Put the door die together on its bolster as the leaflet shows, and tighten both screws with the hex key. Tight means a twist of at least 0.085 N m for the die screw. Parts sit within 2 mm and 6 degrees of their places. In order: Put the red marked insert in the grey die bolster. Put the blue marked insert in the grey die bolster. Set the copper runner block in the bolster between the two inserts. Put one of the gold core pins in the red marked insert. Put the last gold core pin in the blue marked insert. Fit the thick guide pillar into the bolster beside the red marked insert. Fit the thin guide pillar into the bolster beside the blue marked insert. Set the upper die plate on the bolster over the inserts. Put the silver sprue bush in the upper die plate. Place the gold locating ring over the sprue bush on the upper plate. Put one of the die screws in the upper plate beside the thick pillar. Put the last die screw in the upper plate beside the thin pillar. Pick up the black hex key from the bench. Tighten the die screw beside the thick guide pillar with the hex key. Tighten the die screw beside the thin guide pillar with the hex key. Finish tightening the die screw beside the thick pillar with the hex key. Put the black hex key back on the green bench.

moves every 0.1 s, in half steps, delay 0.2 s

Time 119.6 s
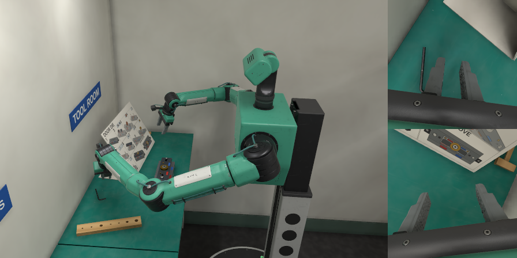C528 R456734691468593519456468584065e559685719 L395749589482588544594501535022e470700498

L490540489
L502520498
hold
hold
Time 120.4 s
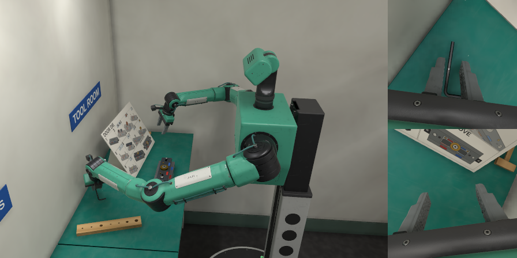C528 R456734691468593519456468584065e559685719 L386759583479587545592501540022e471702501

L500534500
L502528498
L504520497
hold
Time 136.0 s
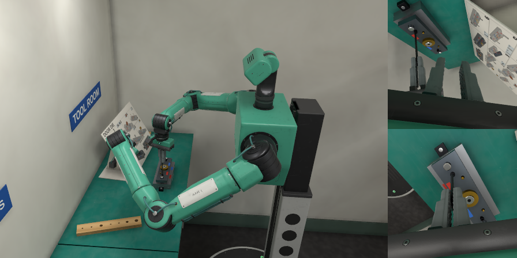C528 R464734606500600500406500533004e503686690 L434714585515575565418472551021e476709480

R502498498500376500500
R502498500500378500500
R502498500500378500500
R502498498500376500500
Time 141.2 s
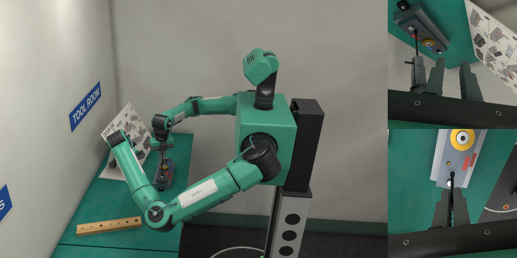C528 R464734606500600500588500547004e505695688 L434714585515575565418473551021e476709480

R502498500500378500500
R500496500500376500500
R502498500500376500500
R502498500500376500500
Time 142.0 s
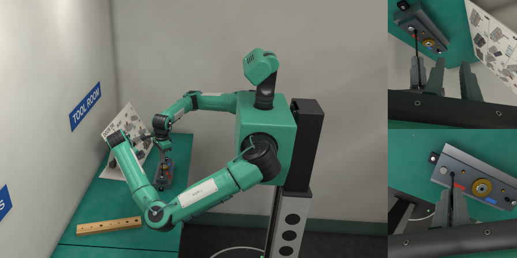C528 R464734606500600500437500578004e503687690 L434714585515575565418472551021e476709480

R502498498500376500500
R502498500500378500500
R502498500500376500500
R502498498500376500500
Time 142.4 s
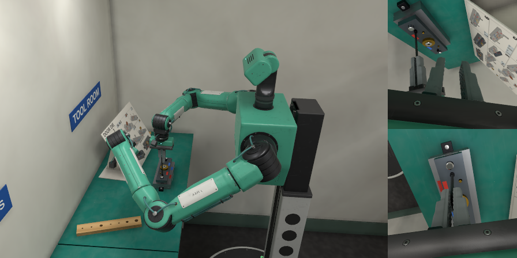C528 R464734605500600500400500500004e502683691 L434714585515575565418472551021e476709480

R502498498500376500500
R502498500502376500500e494480499
R502496500502376500500
R502498498500376500500
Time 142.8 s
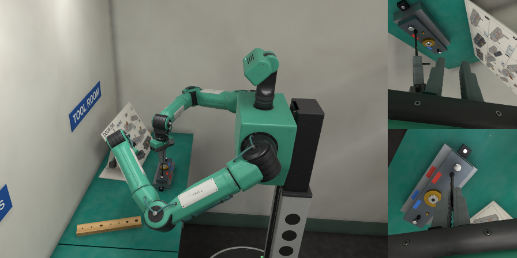C528 R464734605500600500436500423004e502680691 L434714585515575565418472551021e476709480

R502498498500376500500
R502498500500384500500
R502498500500426500500
hold
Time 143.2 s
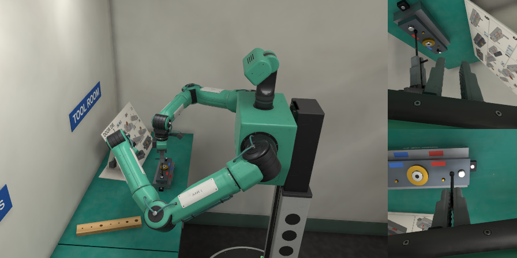C528 R464734605499600500519500402004e501677691 L434714585515575565418472551021e476709480

hold
hold
R502506498502498500500
R504512497502500500500
R504510497500514500500
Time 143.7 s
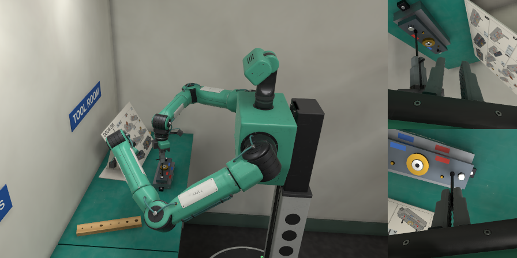C528 R464734606500600500540500408004e501676691 L434714585515575565418472551021e476709480

R502502500500534500500
R502498500500568500500
R502500500500600500500e500508498
R502500500500616502500
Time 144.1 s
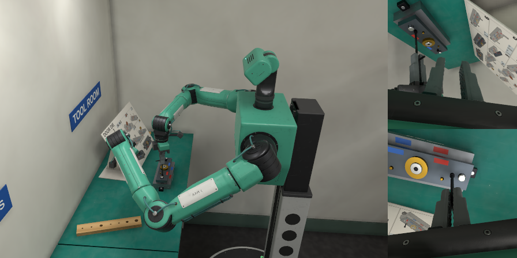C528 R464736605500600500530500405004e501677691 L434714585515575565418472551021e476709480

R504500499500620502500
R502500500500620500500
R502500500500620500500
R502500498500620500500
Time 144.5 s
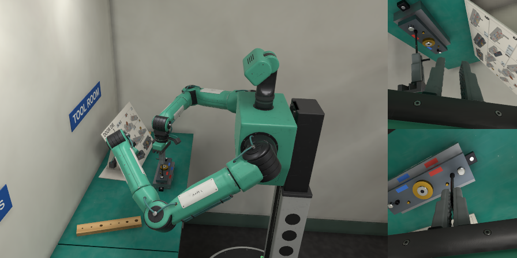C528 R464736606499600500455500411004e502679691 L434714585515575565418472551021e476709480

R504500497500622502500
R504500497500622502500
R502500498500620500500e502514498
R502500498498620500500
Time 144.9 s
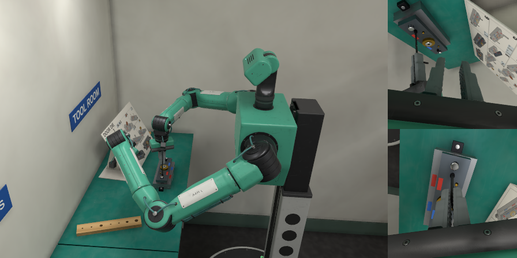C528 R464736606500600501403500476004e502683690 L434714585515575565418472551021e476709480

R502500498498620502500
R502500498500620502500
R502500498500620500500
R502500498500622500500
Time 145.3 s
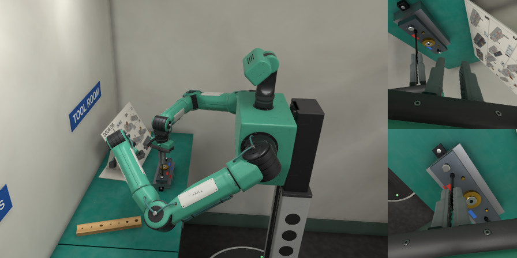C528 R464736606500600500419500558004e503687690 L434714585515575565418472551021e476709480

R502500498500620502500
R502500498500620502500e504516497
R502500500498620502500
R502500500498620502500
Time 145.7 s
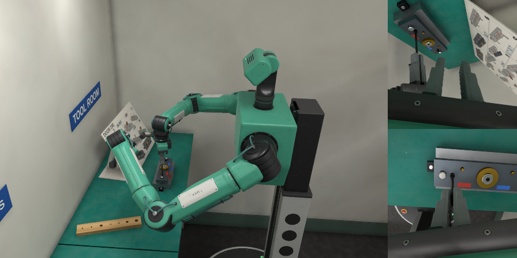C528 R464736606500600501481499598004e504691689 L434714585515575565418473551021e476709480

R502500498500620500500
R502500498500620500500
R502500498500620500500
R502500498500620502500
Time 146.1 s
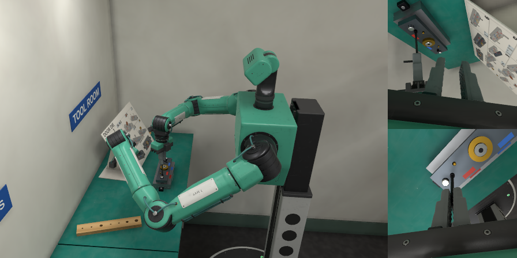C528 R465736606500600500570500572004e505695688 L434714585515575565418472551021e476709480

R502500498500612500500
R502500500498574500500
hold
R502500500500504500500
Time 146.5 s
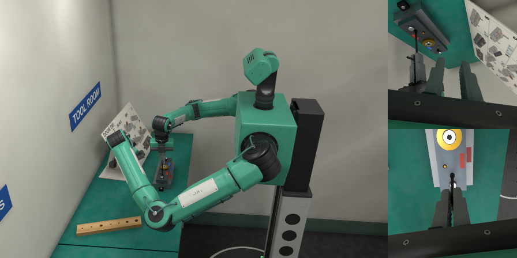C528 R465736606500600501600500496004e506701686 L434714585515575565418472551021e476709480

hold
R502498498
R502492498
R502484498500492500500
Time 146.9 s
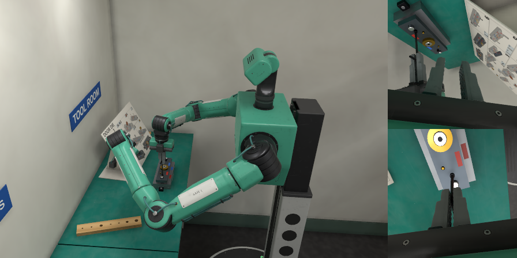C528 R465736606500600500598500483004e506701686 L434714585515575565418472551021e476709480

R502484498500452500500
R504492499500406500500
R504498499500382500500e493470511
R502498500500376500500
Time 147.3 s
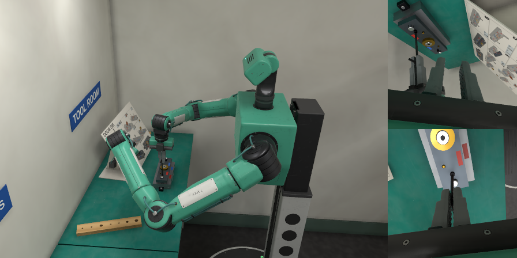C528 R464734605500600500600500496004e506700686 L434714585515575565418472551021e476709480

R502498498500376500500
R502498498500378500500
R502498500500378500500
R502498500500376500500
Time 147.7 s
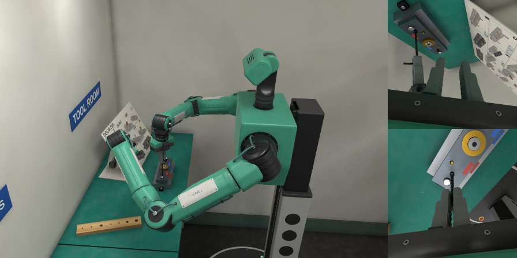C528 R465734605500600500568500574004e504694688 L434714585515575565418472551021e476709480

R502498500500376500500
R502498500500378500500
R502498500500378498500
R502498500500376500500
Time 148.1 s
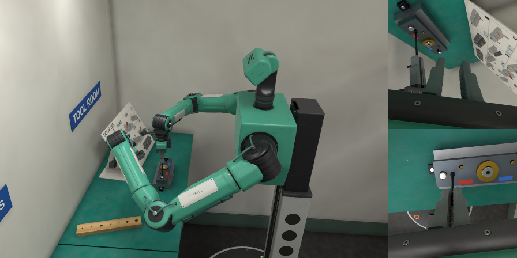C528 R465734606500600500486500599004e504690689 L434714585515575565418472551021e476709480

R502498498500376500500
R502496498500378500500
R502498498500376500500e492476499
R502498500500376500500
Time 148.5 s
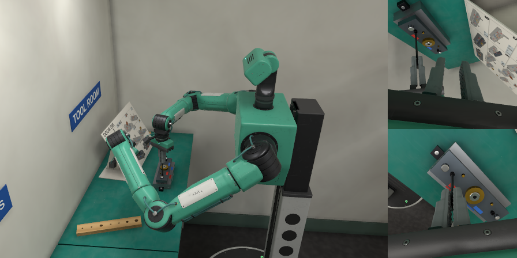C528 R465734606500600500421500562004e503686690 L434714585515575565418472551021e476709480

R502498500500376500500
R502498500502376500500
R502498498502376500500
R502498498500376498500
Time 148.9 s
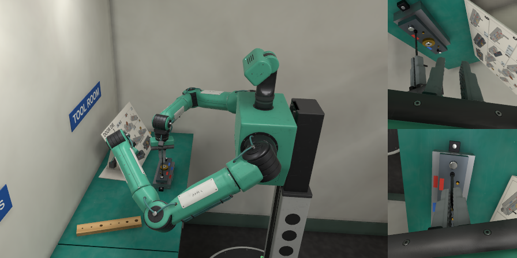C528 R464734606499600500406499467004e502682691 L434714585515575565418473551021e476709480

R502498498500378498500
R502498500500378500500
R502498500500376500500
R502496500500384500500
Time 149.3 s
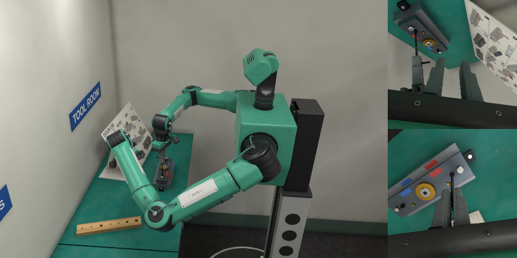C528 R464734605500600500456500410004e502679691 L434714585515575565418472551021e476709480

R502498498502426500500e494486497
hold
R502498498500496500500
hold
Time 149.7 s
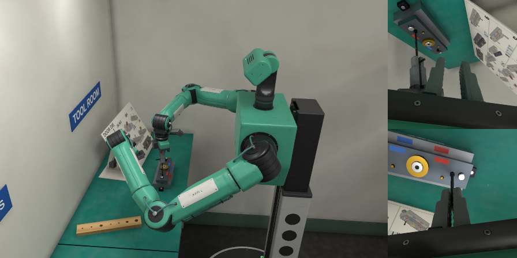C528 R464734606500600500539500408004e501677691 L434714585515575565418472551021e476709480

R502498500
R502506500
R502512500498502502500
R502510500498514500500
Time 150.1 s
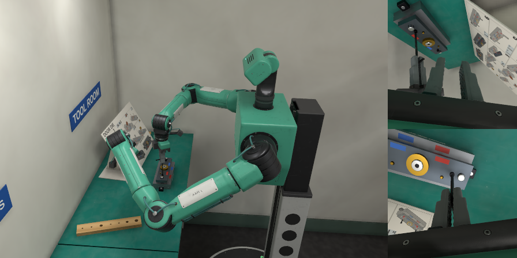C528 R464734605500600500541500409004e501676691 L434714585515575565418472551021e476709480

R502502500500532500500
R502500498500568500500
R502500498500600500500
R502498498500616500500
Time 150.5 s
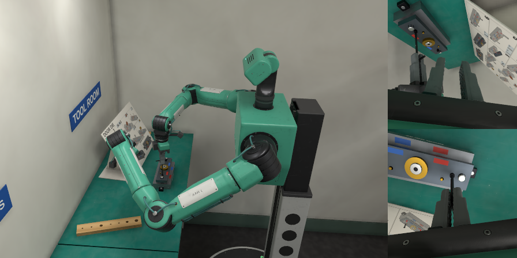C528 R464736606500600499531499405004e502678691 L434714585515575565418472551021e476709480

R502498500500620500500
R502498500500622500500
R502498500498620500500
R502500498500620500500e499512496
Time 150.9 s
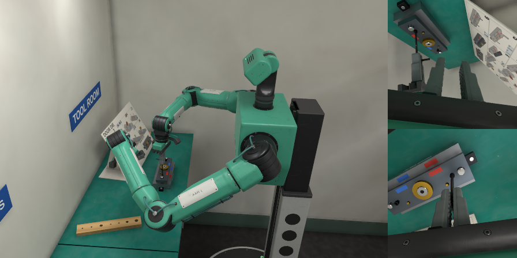C528 R464736606500600500455500411004e502681691 L434714585515575565418473551021e476709480

R502500498500620500500
R502498498500622500500
R502498498498622500500
R502498498500622500500
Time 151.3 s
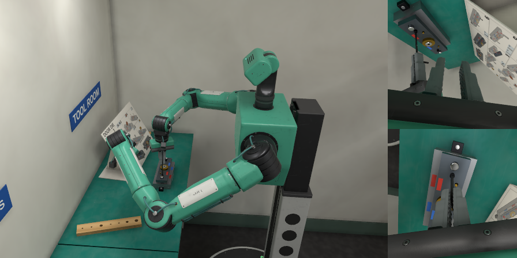C528 R464736606500600500403500475004e503684691 L434714585515575565418472551021e476709480

R502498498500620500500
R502500498500618502500
R502500498500620502500
R502500498498622500500
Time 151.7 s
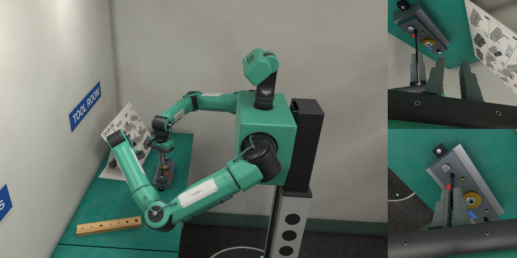C528 R464736606500600500419500558004e503688690 L434714585515575565418473551021e476709480

R502498498498620500500
R502498498500620500500e504516497
R502498498500620500500
R502498498500620500500
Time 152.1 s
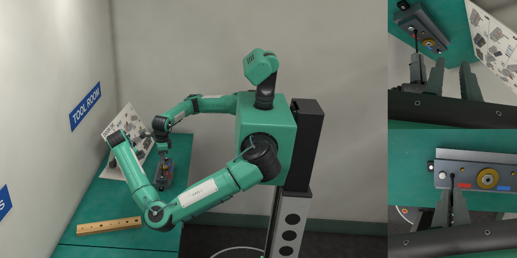C528 R464736606500600500491501600004e505693689 L434714585515575565418472551021e476709480

R502498498500620502500
R502498498500622500500
R502500498498622500500
R502500498498622500500
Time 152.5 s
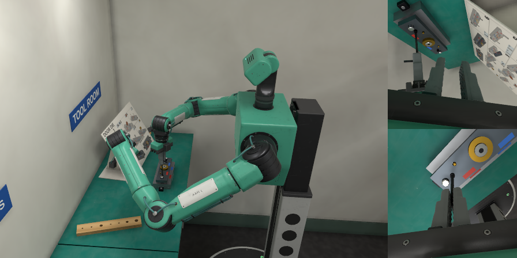C528 R464736606500600500569500572004e505697688 L434714585515575565418472551021e476709480

R502500498500612500500
R502498498500572500500
hold
hold
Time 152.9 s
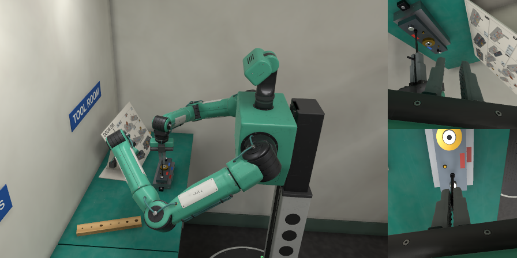C528 R464736606500600500600500504004e507702686 L434714585515575565418472551021e476709480

hold
R502492498
R502484498500494500500
R502486498500454500500
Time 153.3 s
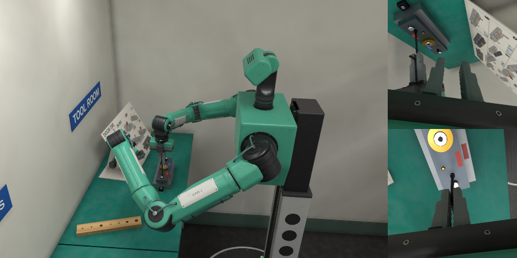C528 R464736606500600500599500483004e507703686 L434714585515575565418472551021e476709480

R502494500500410500500
R502498500500386500500
R502498500500382500500
R502496500500382502500
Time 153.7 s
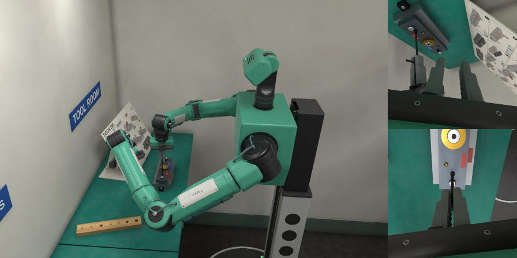C528 R464735606500600500597500525004e506700686 L434714585515575565418472551021e476709480

R502498500500380502500e493470509
R502498498500380500500
R502498498500380500500
R502498500500380500500
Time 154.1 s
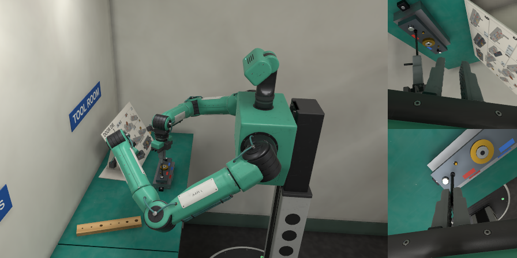C528 R464735606499600500545500589004e505695688 L434714585515575565418472551021e476709480

R504498499500382500500
R502496500500382500500
R502498500500382500500
R502498500500382502500
